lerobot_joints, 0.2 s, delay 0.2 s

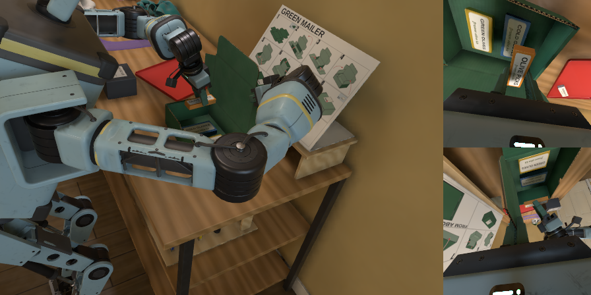R joints 119 46 -85 81 133 -68 -62, 586 -159 220, 0 77 -64, -100 -1 0, 2. L joints 109 14 -78 103 62 -101 87, 511 14 127, 34 4 -94, -7 100 2, 32. Torso joints 387. Base. Camera 37 -819 747, 44 62 -65, 87 -48 12
{"right_j1.pos": 119.5, "right_j2.pos": 46.1, "right_j3.pos": -85.4, "right_j4.pos": 81.4, "right_j5.pos": 132.6, "right_j6.pos": -67.8, "right_j7.pos": -61.9, "right_grip.pos": 2, "left_j1.pos": 108.7, "left_j2.pos": 14.5, "left_j3.pos": -78.5, "left_j4.pos": 103.0, "left_j5.pos": 62.2, "left_j6.pos": -101.3, "left_j7.pos": 86.7, "left_grip.pos": 29, "t1.pos": 386.9, "forward.pos": 0.0, "left.pos": 0.0, "turn_left.pos": 0.0}

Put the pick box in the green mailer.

{"right_j1.pos": 119.2, "right_j2.pos": 46.0, "right_j3.pos": -85.4, "right_j4.pos": 81.2, "right_j5.pos": 132.7, "right_j6.pos": -67.8, "right_j7.pos": -62.2, "right_grip.pos": 0, "left_j1.pos": 107.9, "left_j2.pos": 0.5, "left_j3.pos": -81.4, "left_j4.pos": 89.8, "left_j5.pos": 58.7, "left_j6.pos": -97.8, "left_j7.pos": 85.8, "left_grip.pos": 0, "t1.pos": 388.6, "forward.pos": 0.1, "left.pos": 0.1, "turn_left.pos": 0.0}
